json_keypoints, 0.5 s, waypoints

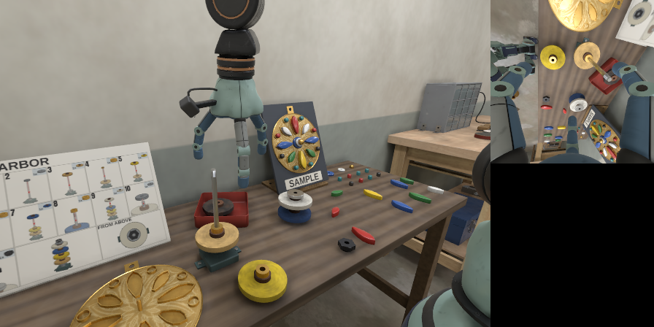R 321 230 298, 16 -4 -99, 95 -28 17, 133, tips 0 -75 147, 64 37 147, -64 37 147. Base. Camera -69 425 440, 82 -46 -33, -49 -87 -1
{"arm": {"points": [300.9, 234.9, 416.3, 248.3, 251.5, 285.2, 392.7, 209.1, 310.8], "thumb": [0.0, -74.6, 146.6], "index": [64.2, 37.2, 146.9], "middle": [-64.1, 37.3, 146.9]}, "base": [0.0, 0.0, 0.000]}

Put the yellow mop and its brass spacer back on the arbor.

{"arm": {"points": [235.9, 212.1, 355.2, 174.6, 240.5, 229.8, 313.3, 175.9, 241.3], "thumb": [0.0, -74.7, 146.5], "index": [64.8, 37.2, 146.8], "middle": [-64.7, 37.6, 146.7]}, "base": [-0.2, 0.0, 0.000]}
